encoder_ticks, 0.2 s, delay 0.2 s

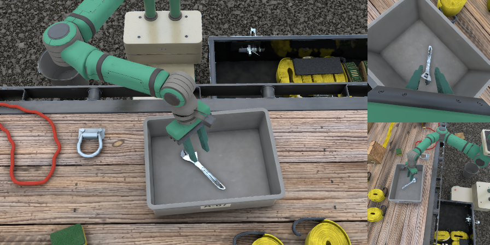R joints 36 91 -81 101 -94 81 23, 693 164 541, 23 21 -95, 68 -74 0, 40. Camera 1189 126 1675, -47 -1 -88, 1 100 -1
2460,3088,1121,3201,976,2972,2310,40

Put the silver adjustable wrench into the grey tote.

2459,3134,1164,3186,1030,3007,2303,40
